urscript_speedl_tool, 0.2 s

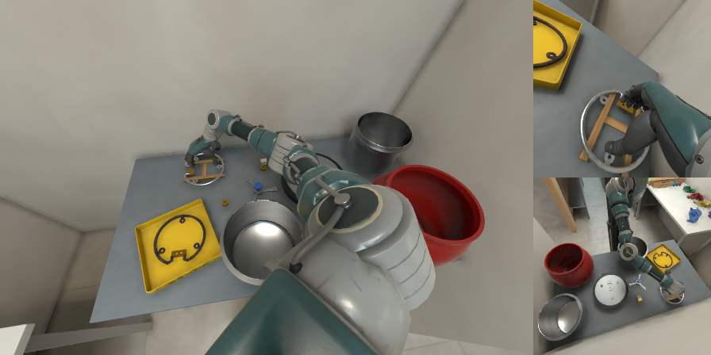R -263 656 505, 1 99 -10, -99 0 -15, 76, tips 15 1 124, 21 92 125, 4 92 125, -12 93 121, -28 94 107. Base. Head -48 56. Camera 733, 0 83 56, 100 0 0

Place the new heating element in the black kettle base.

speedl(in_tool([-0.030, -0.003, 0.051, 0.01, 0.04, 0.11]), a=5)
rq_move(51)
set_thumb([0.000, 0.000, 0.000])
set_index([0.000, 0.000, 0.000])
set_middle([0.000, 0.000, 0.000])
set_ring([0.000, 0.000, 0.000])
set_little([0.000, 0.000, 0.000])
set_base([0.000, 0.000, 0.00])
set_head([0.00, 0.00])
